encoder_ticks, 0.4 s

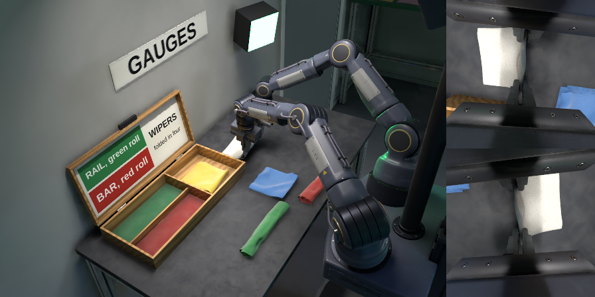R joints 13 54 14 70 -31 53 -79, 617 -227 55, 11 12 -99, 99 0 11, 6. L joints -43 86 -46 39 35 65 -71, 616 -135 54, 11 -12 -99, -99 -2 -11, 6. Torso joints 493. Base. Camera -96 942 1068, 48 -63 -62, -82 -56 -7
2192,2663,2211,2845,1700,2651,1153,6,1563,3023,1527,2495,2446,2787,1240,6,493,0,0,2048

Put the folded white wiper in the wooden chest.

2176,2621,2223,2821,1707,2663,1156,7,1561,2988,1514,2458,2420,2800,1248,1,493,0,0,2048
